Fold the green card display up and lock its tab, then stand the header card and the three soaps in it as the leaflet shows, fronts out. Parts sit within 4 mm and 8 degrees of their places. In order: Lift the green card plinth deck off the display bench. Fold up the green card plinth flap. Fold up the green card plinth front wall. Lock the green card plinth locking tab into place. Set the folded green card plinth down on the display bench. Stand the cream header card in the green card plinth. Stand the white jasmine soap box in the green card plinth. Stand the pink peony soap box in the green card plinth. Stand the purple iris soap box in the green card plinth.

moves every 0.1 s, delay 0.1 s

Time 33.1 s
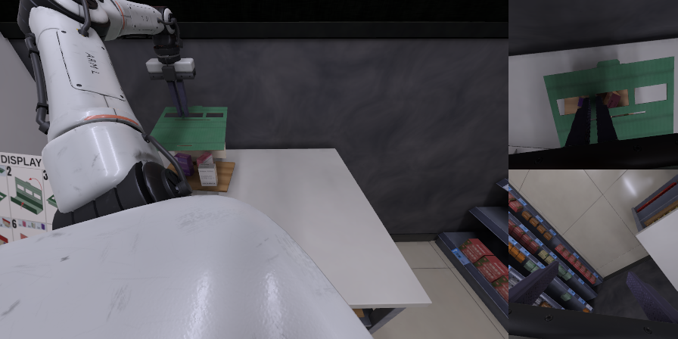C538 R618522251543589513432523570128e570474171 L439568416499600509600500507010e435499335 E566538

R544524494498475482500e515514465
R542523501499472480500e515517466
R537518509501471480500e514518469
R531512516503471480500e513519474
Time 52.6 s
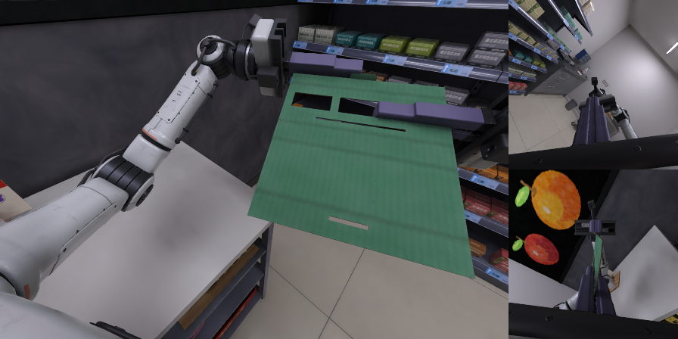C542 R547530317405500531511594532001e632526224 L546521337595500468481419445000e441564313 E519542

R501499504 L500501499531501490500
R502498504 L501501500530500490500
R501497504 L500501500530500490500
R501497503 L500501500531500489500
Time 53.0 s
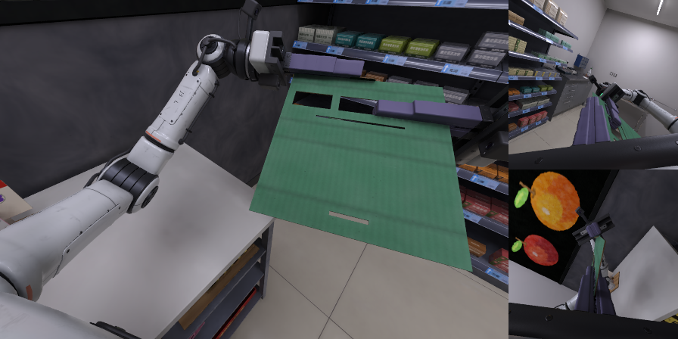C542 R547530319405501532511594532001e631526225 L546521337595500468471456415000e443565312 E519542

R501497503 L500501500531500489500e508505498
R501496503501500500500 L500501500528500491500
L500501500517500495500
R500498501 L500501500506500498500
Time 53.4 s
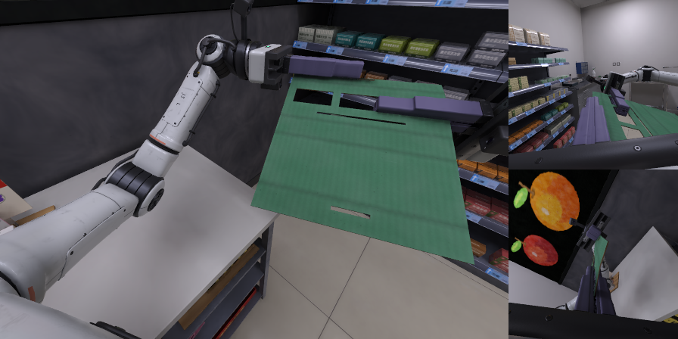C542 R548529320405501531512594532001e631525226 L546521337595500468468496405000e445567312 E519542

hold
hold
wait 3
L501501500496500502500
R499502498 L501501500479500508500
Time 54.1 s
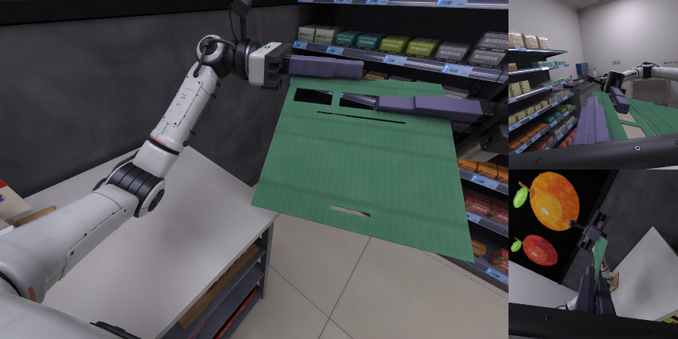C542 R548529320405501531512594532001e631525226 L546521337595500468468497405000e445567312 E519542

R498506495 L500501500461500514500
R497505493 L500501500453500516500
R497503492 L500500500452500516500
R498500493 L500500501452500516500
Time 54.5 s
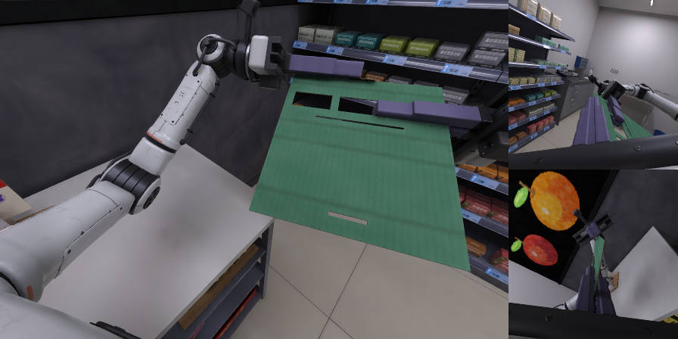C542 R547530318405501532511594532001e632527224 L547521337595500468474440424000e442565313 E519542

R498496494 L500500500452500516500
R499492497 L500500500453500517500e495495502
R499489498 L499499500453500517500
R500486500 L500500500452500516500
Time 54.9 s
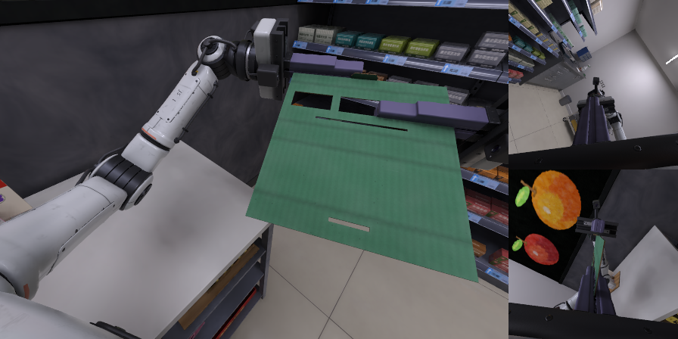C542 R546528316405501532511594532001e632526222 L547521337595500467495401485000e439562313 E519542

R501485502 L500500500456500515500
R500490502 L500500500473500510500
hold
L500500500
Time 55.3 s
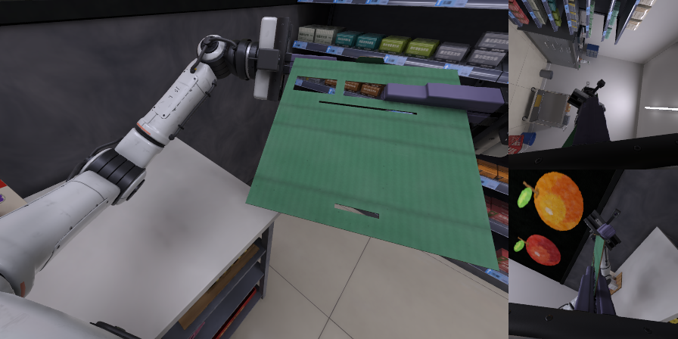C542 R546523316405501532511594532001e632524223 L547521337595500468512407535000e437560314 E519542

L500500500500500500500
hold
R501501501 L500500500502500499500
R501508502 L500500500510500496500
R501515504e499501504 L500500500519500493500
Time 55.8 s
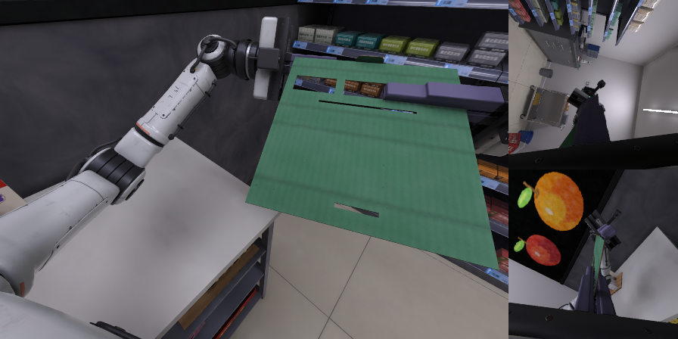C542 R547524317405501532511594532001e632525223 L546521337595500468511406533000e437561314 E519542

R502516506e499501504 L500500500526500491500
R503513507e499504505 L500499500531500490500
R503511509 L500499499532500489500
R504509511 L500498498532501488500
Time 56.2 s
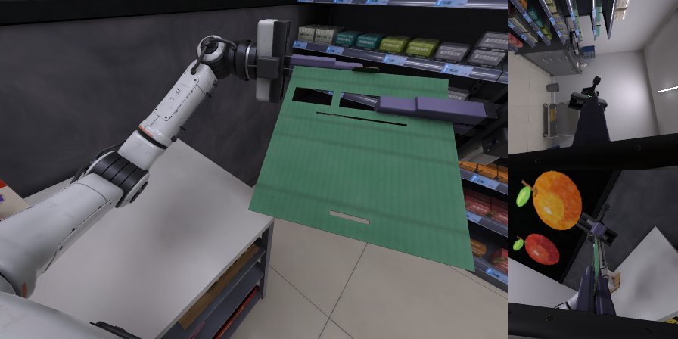C542 R547529319405500531511594533001e631526226 L547522338595501468498400492000e439563313 E519542

R505506513 L500499497532501488500
R505504514 L500500497532501489500
R505501513 L500500496532501489500
R505498512 L500501497533501489500
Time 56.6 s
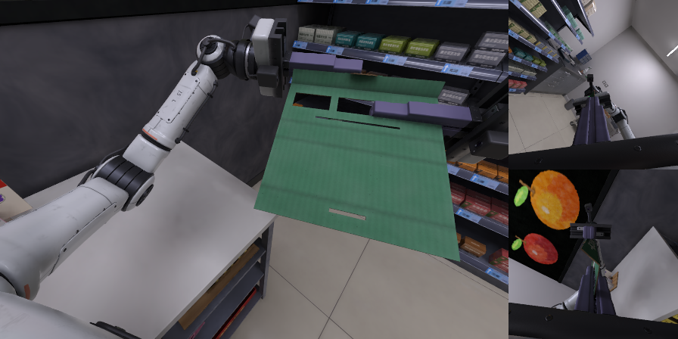C542 R549532323405501530511594533001e630527230 L546521338595500469482418446000e441564313 E519542

R504496512 L500501498533501489500
R504495512 L500502499532501490500
R504493510 L500502499532501490500
R503492508 L500502499532500489500
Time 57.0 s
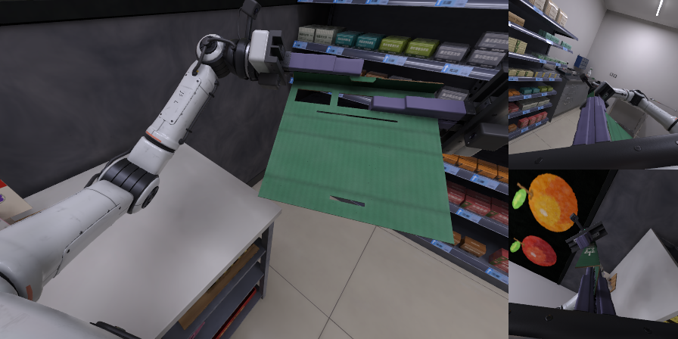C542 R550531328405501531511594532001e628526233 L546521337595500468471457415000e444565312 E519542

R503491506 L500502499532500489500
R502490505 L500503499532500490500
R502490505 L500502500532500490500e509504498
R501490504 L500502501530500490500
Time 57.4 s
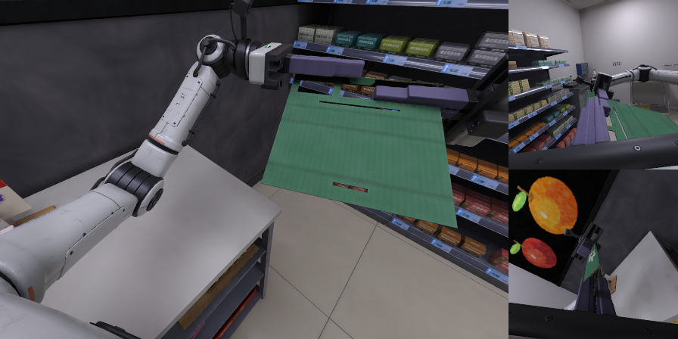C542 R551528330405501531512594532001e627525235 L546521337595500468468507405000e446567311 E519542

L501502500519501494500
R500497501501501502500
L500503500
L500503500
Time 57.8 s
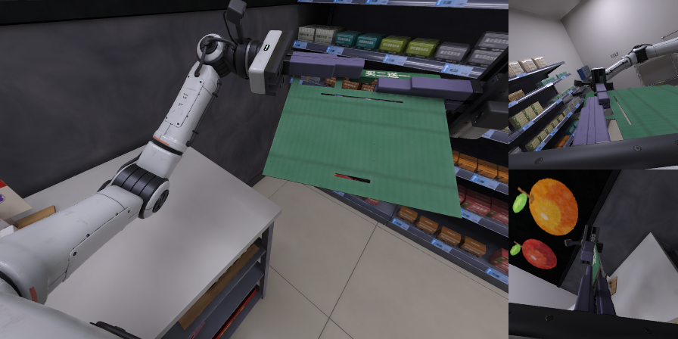C542 R551526331405501532512594532001e627524235 L546520337595500468469531410000e448567311 E519542

hold
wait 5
R500500500 L500503500498500501500
R500505501 L500503500494500503500
R501512501 L500503500488500505500
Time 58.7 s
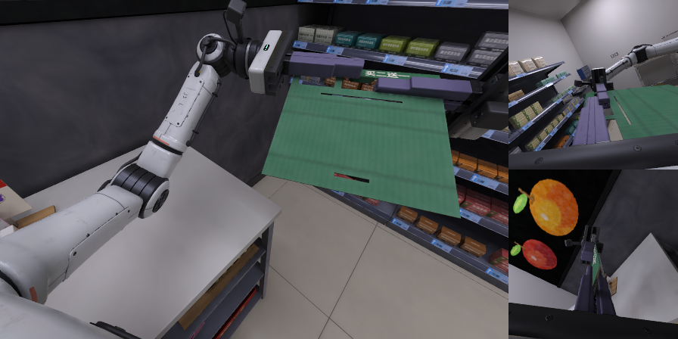C542 R551526331405501532512594532001e627525236 L546521337595500467469529410000e447567311 E519542

R501516501 L500501500485500505500
R501516501 L498500498486500505510
R499510498501500500500 L482501491486500505507
R498502495502500499500 L465503483486500504509
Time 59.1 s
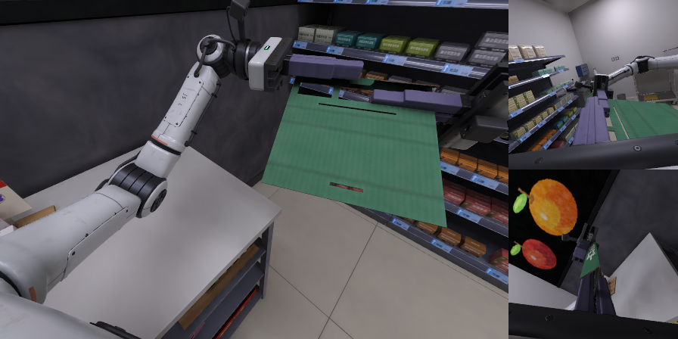C542 R552533332405500532511594533001e627528236 L545521336594500467467508406001e443568311 E519542

R497498493503500499500 L456504480487500504500
R497498493503500499500 L456504479487500505500
R498498493502500499500e502495495 L457506478486501505508
R498496494503500499500 L458507478484501505509
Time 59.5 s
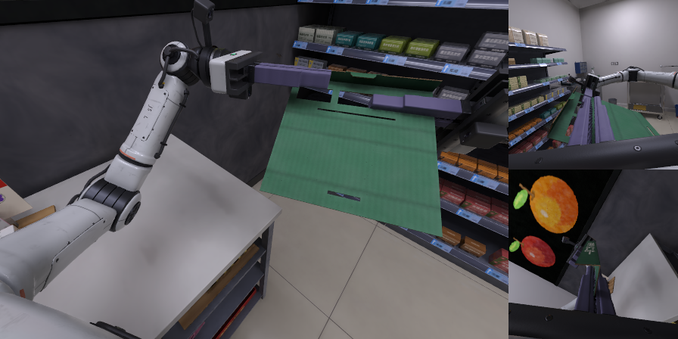C542 R550532329405500532512592537001e629527233 L527523327595500469469486406012e426575305 E519542

R498494495503500499500 L458509477482501506500
R499491496503500499500 L460511475480501507506
R499486497503499498500 L463514474477501508500
R499482499504499498500 L467517473475501508507e463508468
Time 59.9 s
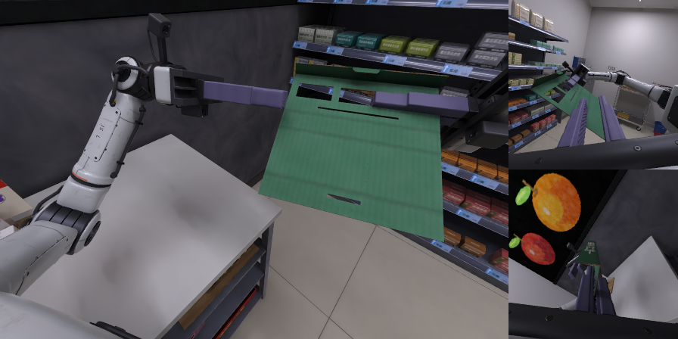C542 R550529327405500532514590541001e629526231 L509528317595500469472457414023e408579293 E519542

R500479501504500499500 L472520473473501509500e466507466
R501478502503500499500 L480521473472501510505
R501478502503500499500 L495520473474501509500
R500482502503500499500 L510518473478501507500
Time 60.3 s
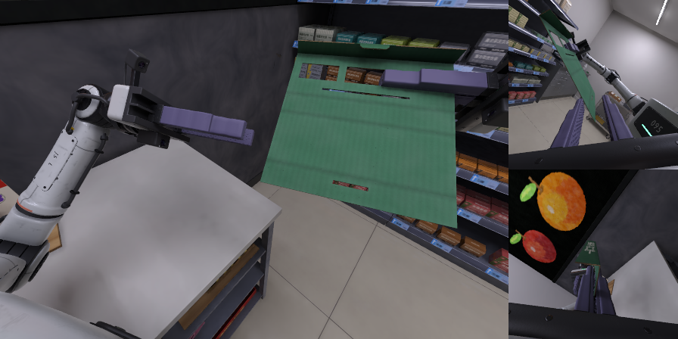C542 R550519327405501532516588546001e628522232 L499536305595500469480423439035e394581279 E519542

R501490501 L527511477487501504500
L537504483496501502465
L526500491
hold
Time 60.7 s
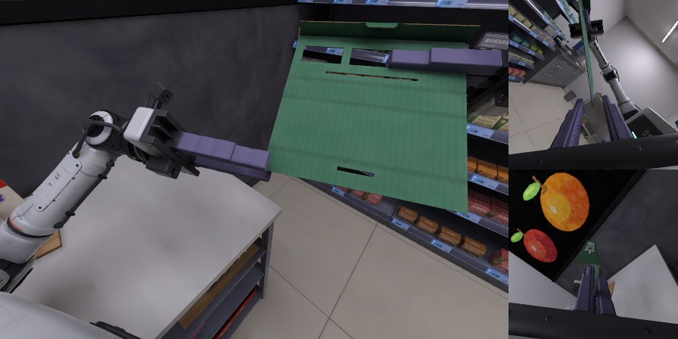C542 R550516327405501532516586547001e628521232 L511540296594500467484413453035e396581281 E519542

hold
hold
hold
hold
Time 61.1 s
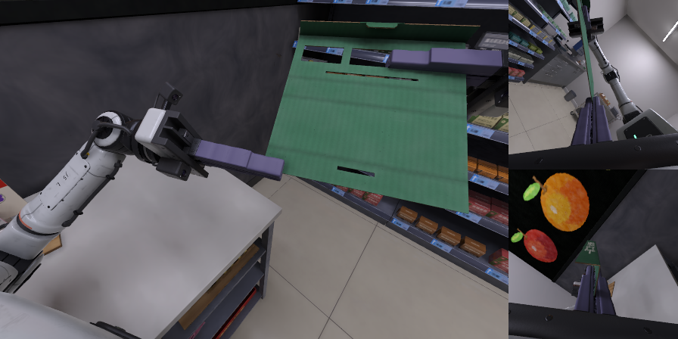C542 R550516327405501532516586548001e628521232 L511540296595500467484413453000e397581281 E519542

L500500500
hold
hold
R499502501506500498500 L501497502489499504500
R499504501512500496500 L501495503477499507500
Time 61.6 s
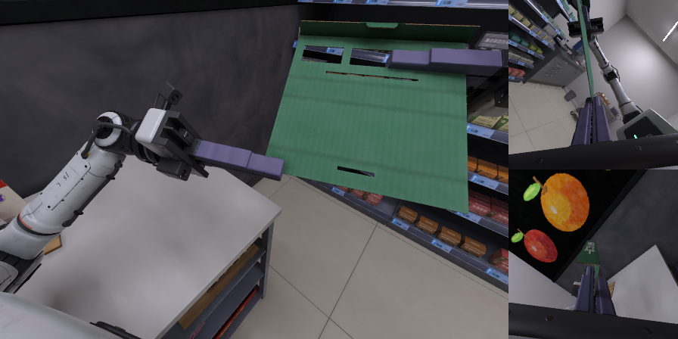C542 R550516328405500532517584551001e628522233 L511540296594500467486410459000e396580282 E519542

R498505500515500495500 L501495504474499509500
R497505499516500494500 L502495504473499509500
R497505497517500494500e501502499 L502497504473499509500
R496504495518500494500 L502498505473499509500
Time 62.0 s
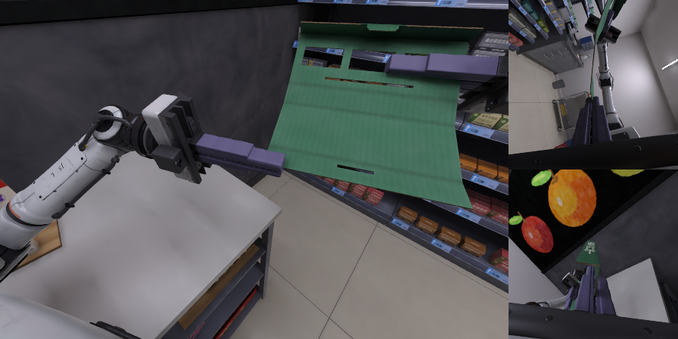C542 R551518328405500532524568569001e628524232 L511538297594500466499400498000e392574284 E519542

R495503494519500493500 L503499507473498509500
R495502494520499493500 L504500508473498510500
R495501494521500493500 L504501509473498510500
R495500492521500492500 L503501508473499510500
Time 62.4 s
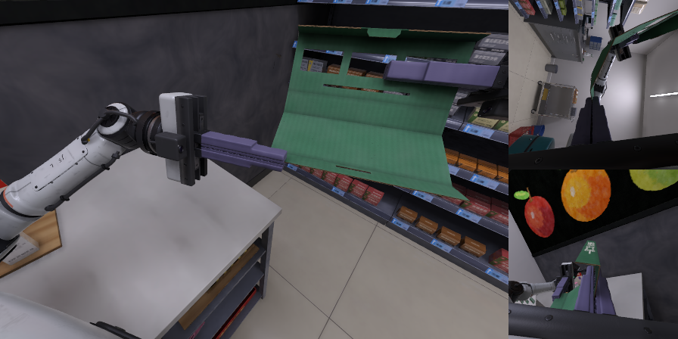C542 R550518325405500532529542586001e629527231 L512539299594500467513408537000e390569285 E519542

R495499492521500492500 L504501507473499509500
R495499492521500492500 L504502507474499510500
R495500492521500493500 L503503508474499510500
R496500491521500493500 L503503508473500510500e501494505
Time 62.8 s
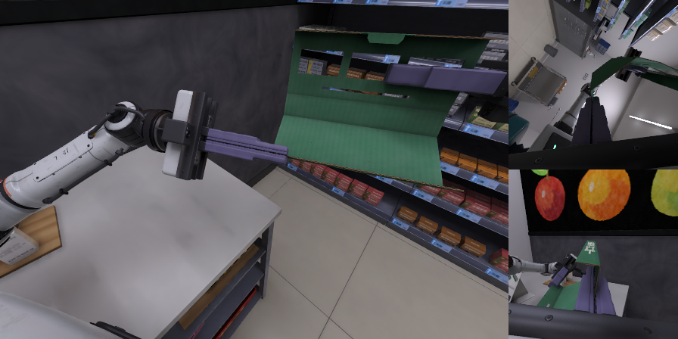C542 R548518322405500531531509595001e631530229 L513539303595499468523433570000e389565287 E519542

R496499491521501493500 L504502508473500510500e503495507
R496498490521501493500e503502491 L504502509473500510500
R496498491521500493500e502501493 L504501509474500510500
R495497490522500492500 L504500509474500510500
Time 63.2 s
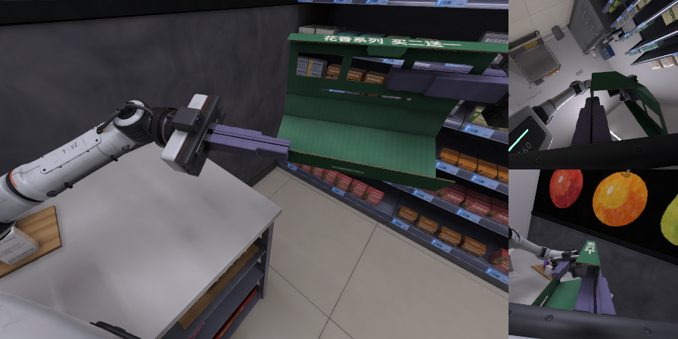C542 R547517317405500531530476592001e632531225 L515539307595499468530470590000e390563290 E519542

R495498489524501492500 L505501510473500510500
R495498487525501491500 L505501511474500511500
R494498486526500491500 L506501512474501510500
R494498487525500491500 L506502513476501509500
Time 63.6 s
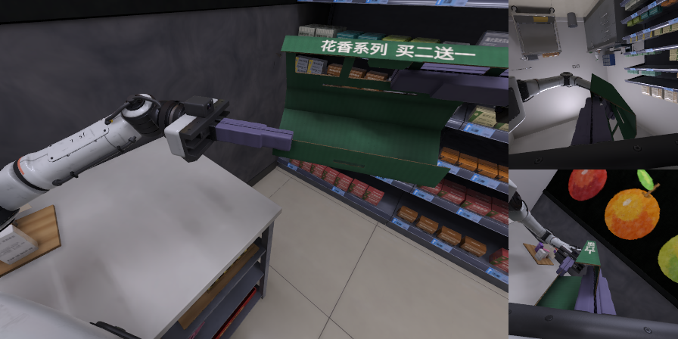C542 R545516312405500532526440576001e633533221 L517539312595499468532513594000e392560294 E519542

R496499492515500494500 L504501508486500506500
R497500497505500498500
hold
hold
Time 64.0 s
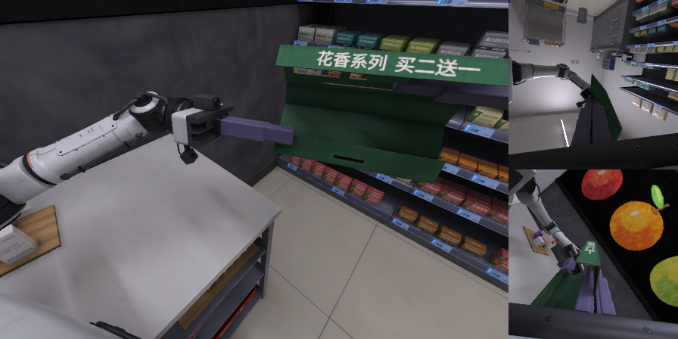C542 R544515309405500532523429567001e633534219 L517539315595499468531526591000e393559295 E519542

R499500500
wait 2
R500500505491500503500e499495504 L500503496511500497500
R502500509482500506500e498492508 L499504492522500494500
R502499511478500508500e498493508 L498504489526500492500
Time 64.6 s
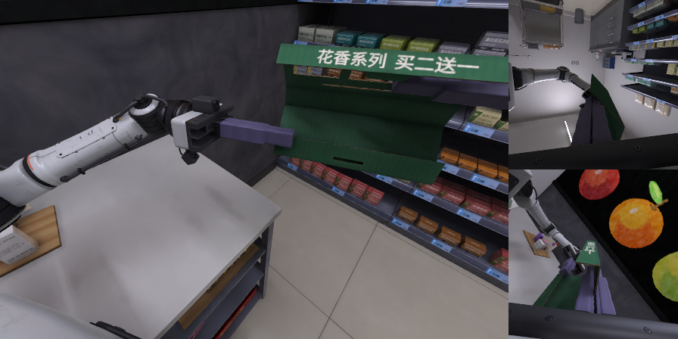C542 R545516311405501532525439576001e633533221 L517540313595499468532510594000e393560294 E519542

R502500511478500508500 L497503488527500492500
R502499511478500508500 L497501489527500492500
R502499511479501508500 L498501490527501492500
R502499511479501507500 L498501491527501492500
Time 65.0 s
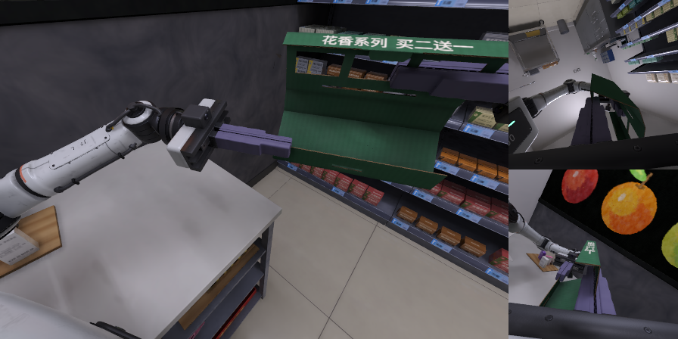C542 R546516315405500531530470591001e632531224 L515541309595499468530469590000e391563291 E519542

R502499510479501507500 L498501490527500492500
R502500509479501507500 L498501490526500492500
R502499509480501507500 L498501491527500492500
R502499509480501507500e498492505 L497500489527500492500e499509493
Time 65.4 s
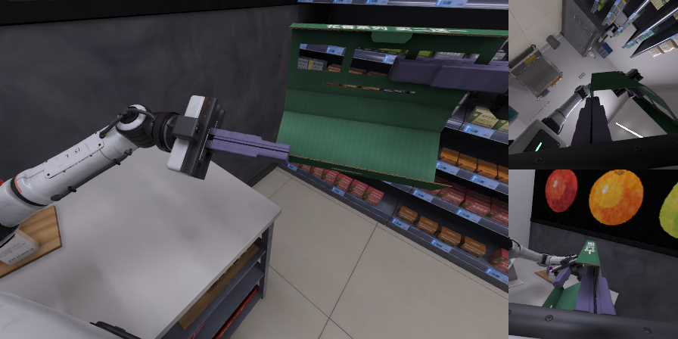C542 R547515319405500532532502595001e631529227 L514542305595499468524434571000e391566288 E519542

R501500509481501507500e498493504 L497499489525500492530
R500499506488501504500e498494504 L498499493516500495500
hold
R500500501 L500500499
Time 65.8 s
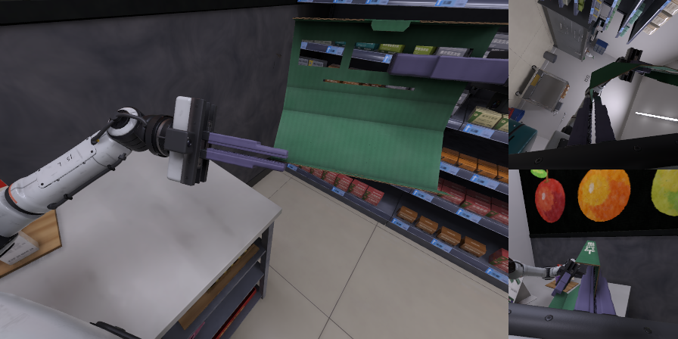C542 R548514322405501531531520593001e630526229 L513541302595500468518418554028e390569286 E519542

hold
hold
L497500501501500500504
R500501500498500501500 L480499508504500499500
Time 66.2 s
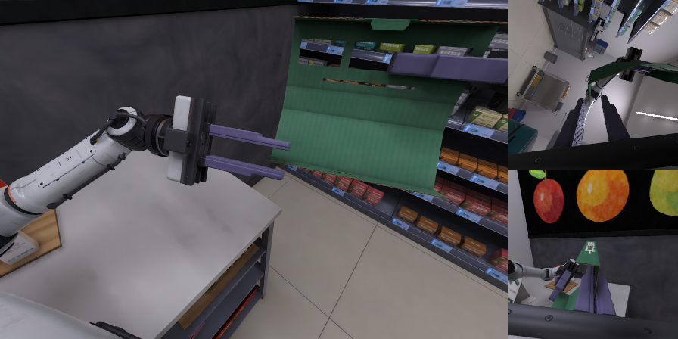C542 R548515322405500532532520593001e630526228 L513541302595500468518417553034e390569286 E519542

R500501499497500501500 L465498513507500497500
R498502497494500502500 L470496512515500495500
R498503496491500503500 L484494508523501492500
R500504496490500504500 L495494506527501491500
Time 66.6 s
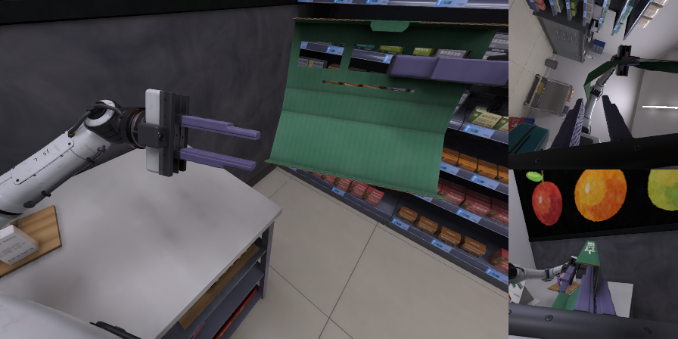C542 R547516321405500532531530590001e631526227 L501539307595500468511406533034e386568282 E519542

R500504497490500504500 L499495505527500491500
R498504496490500503500 L500496504526500491500
R498504496490500503500 L501497504526500490500
R499504496490500503500 L502498505527500490500
